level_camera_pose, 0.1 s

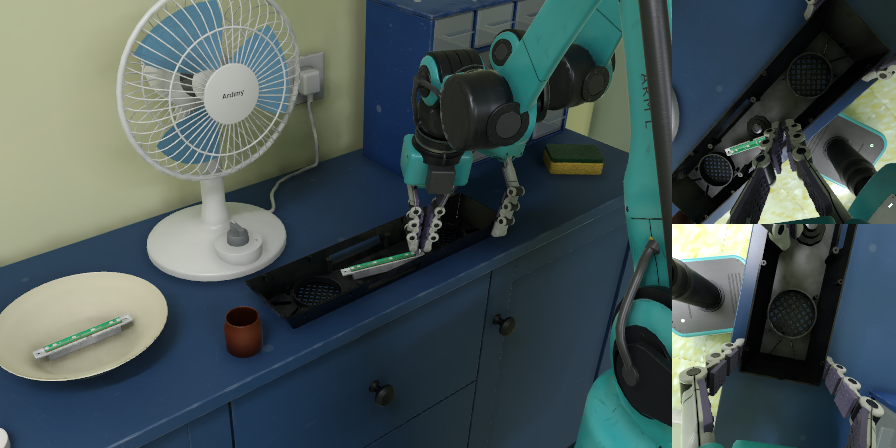R 214 576 981, -19 97 -15, -61 0 80, 100. L 121 547 872, -7 98 17, 100 5 8, 5. Camera 599, 0 52 86, 100 0 0
R554644495481597485439500580100 L530637468493598517600505508005

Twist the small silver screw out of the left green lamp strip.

R553644495481597485439500580096 L530637468492598517599505514000
